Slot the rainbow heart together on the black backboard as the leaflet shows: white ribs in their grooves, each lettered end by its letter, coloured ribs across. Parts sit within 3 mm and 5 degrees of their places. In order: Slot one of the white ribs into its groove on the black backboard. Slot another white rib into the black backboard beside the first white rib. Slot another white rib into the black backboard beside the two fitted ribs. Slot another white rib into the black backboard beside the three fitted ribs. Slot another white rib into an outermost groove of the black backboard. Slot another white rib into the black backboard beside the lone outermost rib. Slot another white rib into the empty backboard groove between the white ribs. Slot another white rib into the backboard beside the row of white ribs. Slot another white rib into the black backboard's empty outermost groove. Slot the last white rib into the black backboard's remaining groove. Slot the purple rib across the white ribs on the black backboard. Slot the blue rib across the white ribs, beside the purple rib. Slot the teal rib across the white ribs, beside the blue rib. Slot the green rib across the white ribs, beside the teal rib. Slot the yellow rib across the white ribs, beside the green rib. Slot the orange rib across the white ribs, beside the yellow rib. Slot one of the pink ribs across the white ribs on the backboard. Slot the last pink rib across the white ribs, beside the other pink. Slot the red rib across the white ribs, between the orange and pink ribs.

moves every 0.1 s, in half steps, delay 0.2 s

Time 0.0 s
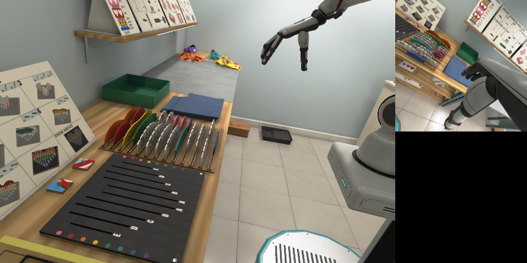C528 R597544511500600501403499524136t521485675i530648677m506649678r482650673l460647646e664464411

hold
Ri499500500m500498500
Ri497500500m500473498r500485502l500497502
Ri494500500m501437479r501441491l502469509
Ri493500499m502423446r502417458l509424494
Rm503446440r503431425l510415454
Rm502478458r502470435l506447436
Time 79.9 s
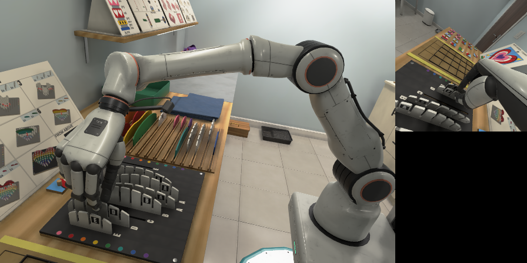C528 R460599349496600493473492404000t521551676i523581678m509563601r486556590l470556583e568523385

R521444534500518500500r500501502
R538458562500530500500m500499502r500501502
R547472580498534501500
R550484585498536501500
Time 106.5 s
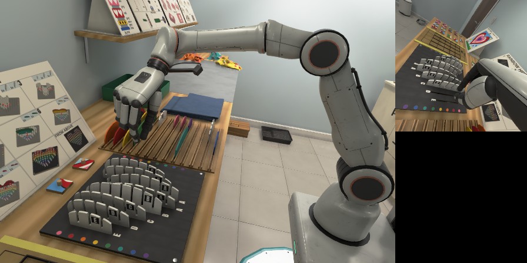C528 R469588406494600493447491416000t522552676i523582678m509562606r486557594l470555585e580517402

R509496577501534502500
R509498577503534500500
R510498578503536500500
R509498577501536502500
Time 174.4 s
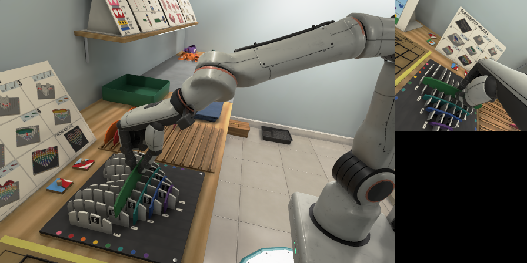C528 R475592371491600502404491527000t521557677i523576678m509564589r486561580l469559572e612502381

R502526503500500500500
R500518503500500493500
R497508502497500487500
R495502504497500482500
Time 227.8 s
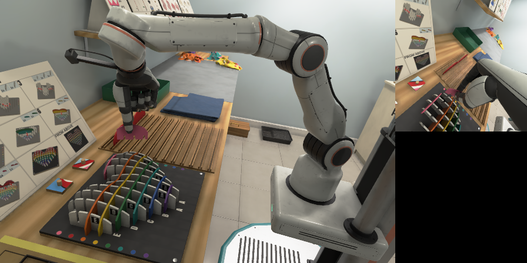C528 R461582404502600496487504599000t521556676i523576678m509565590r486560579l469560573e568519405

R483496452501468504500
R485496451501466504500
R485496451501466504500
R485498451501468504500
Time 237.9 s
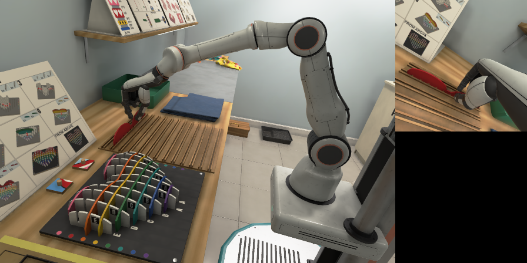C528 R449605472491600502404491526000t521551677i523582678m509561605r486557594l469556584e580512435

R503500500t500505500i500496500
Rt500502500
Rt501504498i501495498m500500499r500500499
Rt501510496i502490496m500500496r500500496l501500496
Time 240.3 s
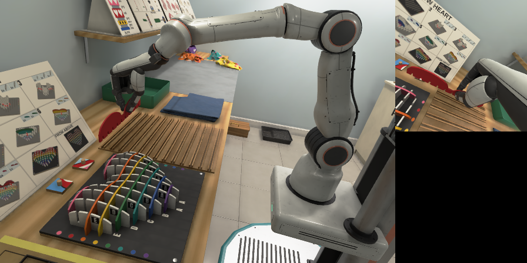C528 R452580431491600503404491526000t521557676i523577677m509564589r485560580l469559573e593505422

R509498397
R510500399
R510502399
R508510403
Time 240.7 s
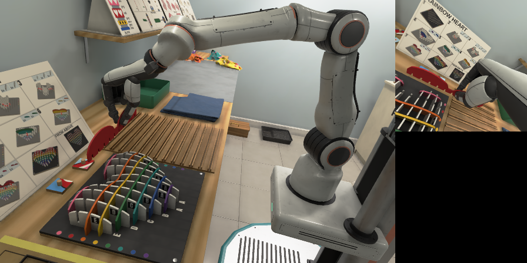C528 R453580411491600503404491526000t521557676i523577677m509564589r485560580l469559573e594505418

R509518410
R507524437
R506524465
R503516488
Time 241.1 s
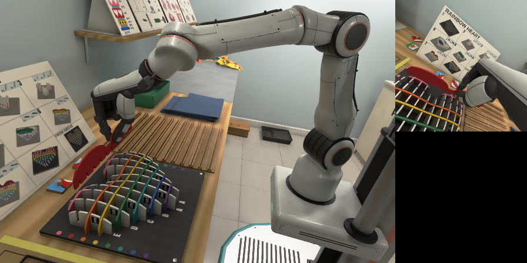C528 R455582387491600503404491526000t521557676i523577677m509564589r485560580l469559573e592506412

hold
hold
hold
hold
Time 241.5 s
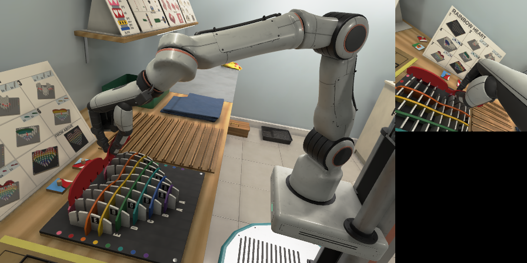C528 R456586381492600502404491526000t521557676i523577677m509564589r485560580l469559573e590507411

hold
R502498503
hold
hold
hold
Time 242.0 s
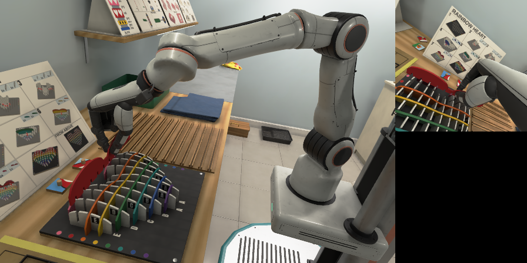C528 R456586382492600502404491526000t521557676i523577677m509564589r485560580l469559573e590507411

R504506502498500501500
R507516502497502502500
R507522502497502502500
R504520502497502502500
R502520503
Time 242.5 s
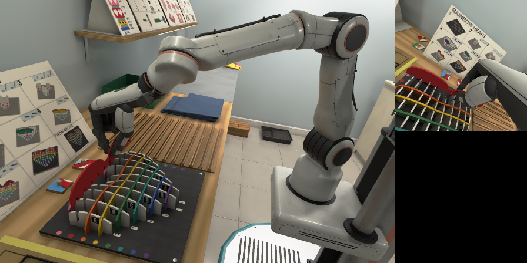C528 R456588382491600501404491526000t521557676i523577677m509564589r485560580l469559573e591507411

R502520503499500498500
R500522503497500490500
R495522504497500480500
R494524505495500474500
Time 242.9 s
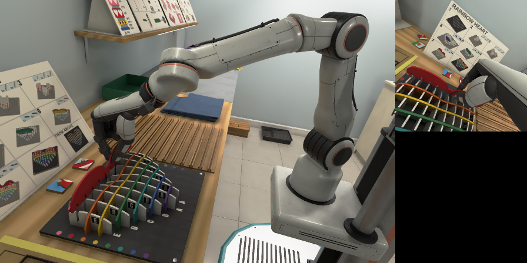C528 R456593382491600499404491527000t521557676i523577677m509564589r485560580l469559573e590507411

R494524502494500472500
R497522502495500474500
R497522502495498474500
R497518502495498476500
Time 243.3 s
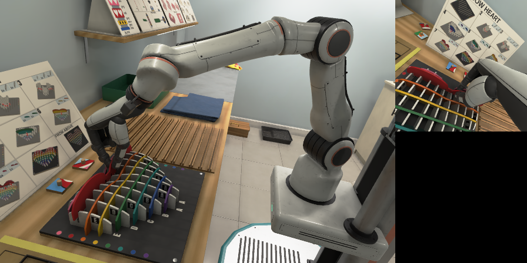C528 R456599382509600496404510527000t521557676i523577677m509564589r485560580l469559573e580511410

R497514502497500482500
R500504500497500490500
hold
hold
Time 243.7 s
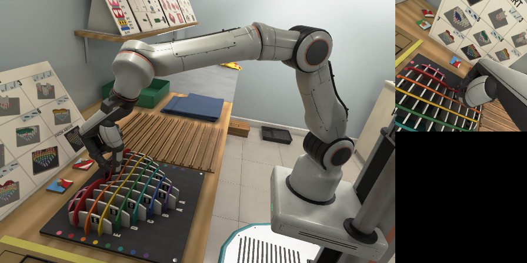C528 R455603382525597494407525526000t521556676i523576677m509564589r485560580l469559573e570517409

Rt503515495r500501499
Rt501508498i501494498
Rt500501500i500499500r500499500
Rt500499500i500501500r500499500
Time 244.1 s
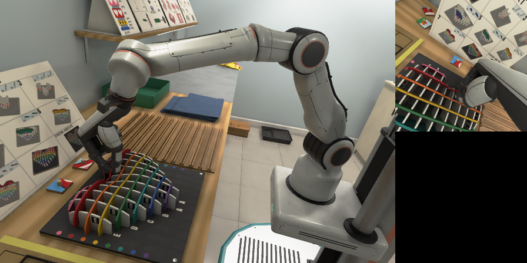C528 R455603382527596493408528526000t521556676i523576677m509564589r486560580l469559573e569518409

R504496502t500499500i500501500
R502494503t500499499i500501499
R501492502
R501490502
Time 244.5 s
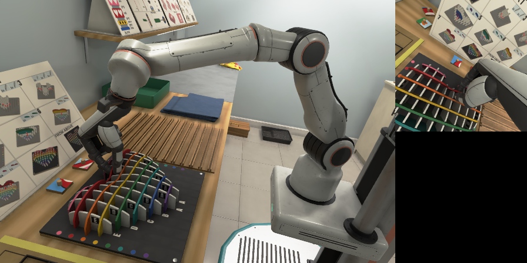C528 R455603382527596493408528526000t521554677i523579678m509564589r486559580l469559573e569518409

R503486500
R501486502
R501490502t500499500i499504501m500498512r500498510l501496509
Rt501502499i500501500m500498515r500498513l501496511
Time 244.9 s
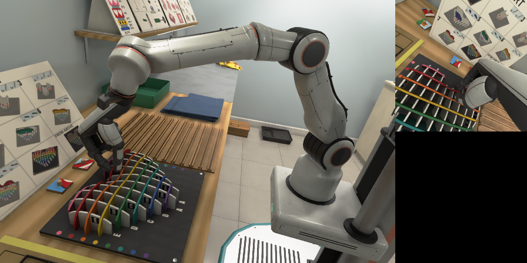C528 R455601382527596493408528526000t521553676i523579677m509564589r486559580l469559573e569518409

Rt501506499i501496499m500499508r500499507l501498506
Rt501511497i501490497m500500497r500501497l501501497
Rt500497501i499503501m500500503r500500503l501500502
R503482500t499493502i499505502m500500503r500500503l500500502
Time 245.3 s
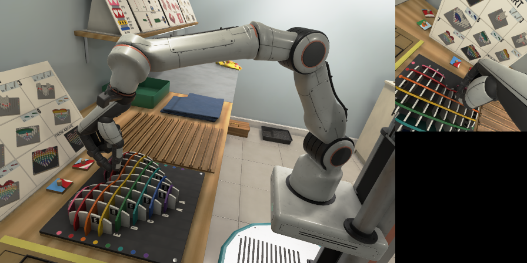C528 R455601382528596493408528526000t522557675i524578676m509562601r486558590l470556582e569518409

R503456500r500500503l500500504
R504428502502500506500t500491501i499507501m499500502r500500502l500500502
R508408501504500512500t500487500i498512500
R515396503504500515500t500485500i499515500
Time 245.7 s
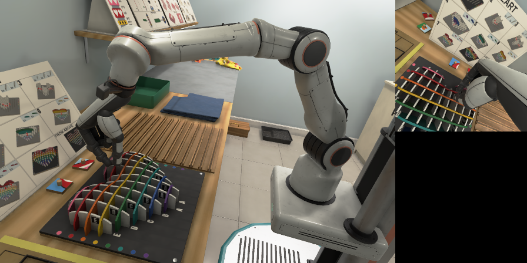C528 R455594382527596493408528526000t521552677i523582678m509562603r486558592l470556583e570518409

R523396507503498518500t500490500
R537404512503498518500
R556412517503500518500
R574434524505500516500
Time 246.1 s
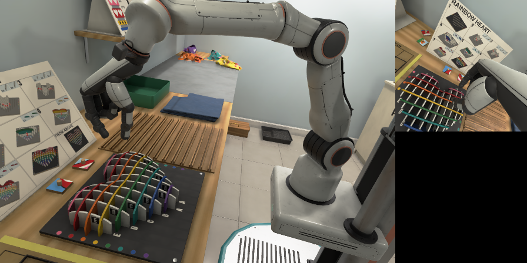C528 R458573383514599496405515526021t521537677i522596678m508562605r486557594l470556585e580512410

R588462529505498516500
R594486531505498516500
R598502533504500515500
R585512528504500512500
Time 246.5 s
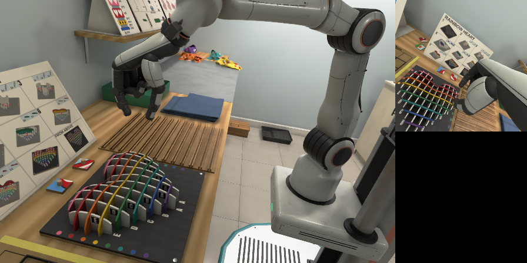C528 R474561389501600499403501526022t521536677i522597678m508562605r486557594l470556585e602503416

R557522519505500509500
R531522511
R512512506500500500500
hold
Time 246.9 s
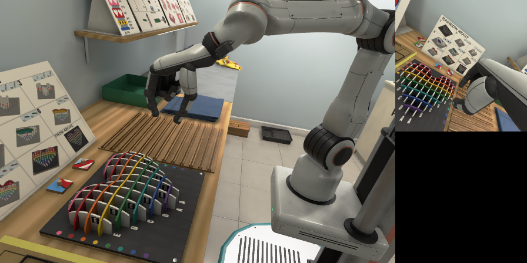C528 R489564393491600501404491525022t521536677i522597678m508562605r486557594l470556585e625502423

hold
hold
hold
hold
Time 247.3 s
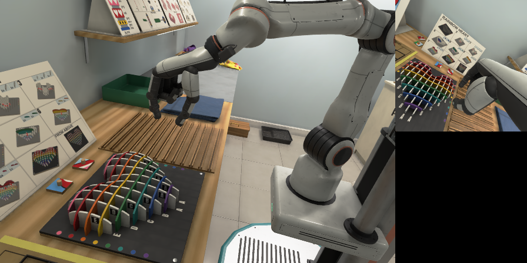C528 R490565394490600501404490525022t521536677i522597678m508562605r486557594l470556585e627502424

hold
hold
hold
hold
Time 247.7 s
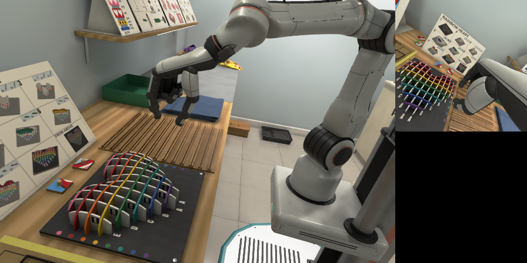C528 R490565394491600501404491526022t521536677i522597678m508562605r486557594l470556585e627502424

hold
hold
hold
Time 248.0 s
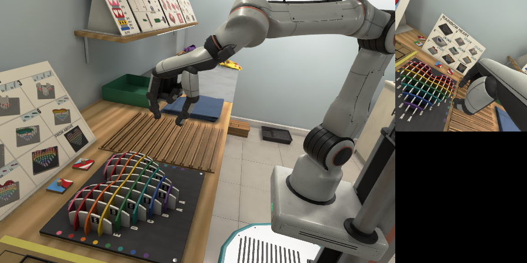C528 R490565394491600501404491526022t521536677i522597678m508562605r486557594l470556585e627502424

hold
hold
hold
hold
hold
hold
hold
hold
hold
hold
hold
hold
hold
hold
hold
hold
hold
hold
hold
hold
hold
hold
hold
hold
hold
hold
hold
hold
hold
hold
hold
hold
hold
hold
hold
hold
Rm499500500
hold
hold
Ri501500500
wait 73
Ri499500500
hold
hold
hold
hold
hold
Rm499500500
hold
Ri501500500
hold
hold
hold
hold
Ri501500500
hold
hold
hold
hold
hold
hold
hold
Ri499501500
done
